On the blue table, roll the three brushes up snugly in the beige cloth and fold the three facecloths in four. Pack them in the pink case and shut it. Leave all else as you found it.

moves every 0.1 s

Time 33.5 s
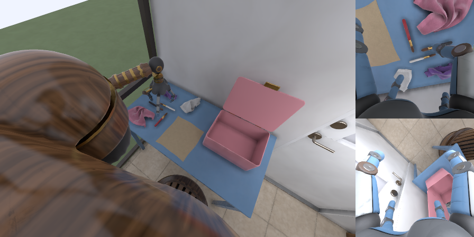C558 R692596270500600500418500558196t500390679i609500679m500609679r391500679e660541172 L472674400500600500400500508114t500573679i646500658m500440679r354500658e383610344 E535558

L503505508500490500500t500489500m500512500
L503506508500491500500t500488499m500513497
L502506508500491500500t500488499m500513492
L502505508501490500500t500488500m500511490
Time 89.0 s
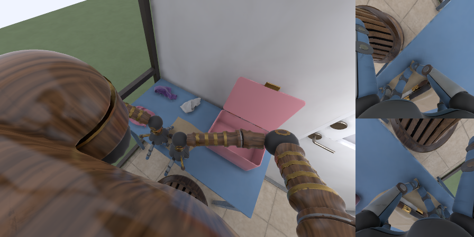C558 R502716310500600500418500558007t500499679i646500657m500525678r354500657e601614293 L470716334500600500418500558002t500500677i642500661m500479677r358500661e382592352 E535558

Rt500504496i493500506m500490496r507500506 L501500498t500496496i493500505m500511496r506500505
Rt500504495i493500506m500489495 Li492500506r508500506
Rt500504498i492500506r508500506 Li492500506m500507497r508500506
Ri492500506r508500506 Li492500505r506500504
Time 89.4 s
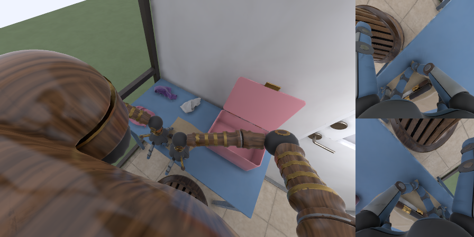C558 R502716310500600500418500558000t500500676i637500665m500520677r362500664e601615293 L470716334500600500418500558000t500501677i633500668m500481677r367500668e382592352 E535558

Ri492500506r508500506 Li492500505r506500504
Ri492500505r508500505 Li494500504r506500504
Ri492500505m500492497r508500505 Li493500504r506500503
Ri492500505r508500505 Li495500503r504500502
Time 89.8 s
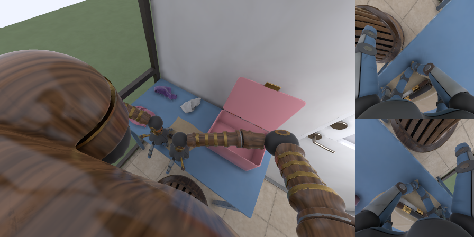C558 R502716310500600500418500558000t500501677i628500671m500520677r372500671e601615293 L470716334500600500418500558000t500501677i624500674m500481677r375500673e382592352 E535558

Ri492500505r508500505 Lr503500502
Rt500504498m500492496r507500504 Li498500501r505500503
Rr504500502 Lr504500502
Lr501500500
Rr502500501 Li499500500r501500500
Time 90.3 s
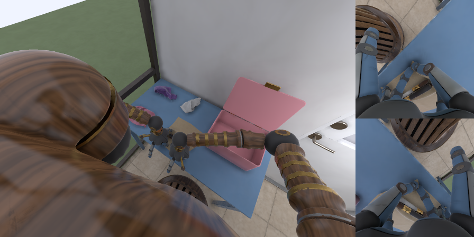C558 R502716310500600500418500558000t500501677i621500675m500520677r380500676e601615293 L470716334500600500418500558000t500501677i620500675m500481677r379500675e382592352 E535558

Rr502500501 Li499500500r502500501
Li498500501r503500501
Li497500501r503500501
Lr503500501
Rr501500500 Li498500501r503500501
R501495500 L501495500i498500501
R502491501r502500500 L502491500
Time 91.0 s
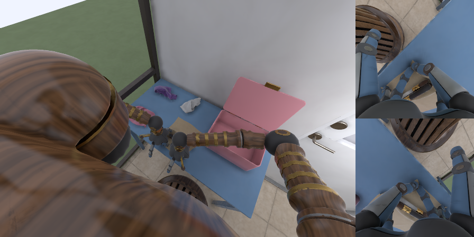C558 R502716310500600500418500558000t500501677i621500675m500520677r382500676e601614293 L470716334500600500418500558000t500501677i617500677m500481677r384500677e382592352 E535558

R502488502r502500501 L502488501i499500500e499497500
R502488501 L502488501
R502488501 L502488501
R503489503 L502489502
